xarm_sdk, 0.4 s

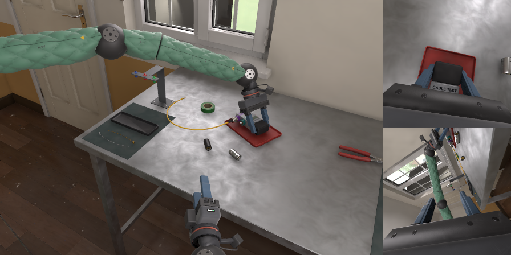R 838 -107 970, 9 99 6, -23 8 -97, 60. L 1134 247 881, 22 -49 -84, -91 -41 0, 60. Camera 732 -643 1578, 12 79 -60, 99 -15 0
right.set_servo_cartesian([837.9, -107.3, 970.5, -86.5, 13.3, -4.4])
right.set_gripper_position(461)
left.set_servo_cartesian([1134.1, 246.9, 881.3, -179.8, -32.4, -65.7])
left.set_gripper_position(462)

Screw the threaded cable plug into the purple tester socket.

right.set_servo_cartesian([837.9, -106.9, 970.4, -86.5, 13.4, -4.4])
left.set_servo_cartesian([1133.6, 248.8, 869.6, -179.9, -32.2, -65.6])
left.set_gripper_position(385)
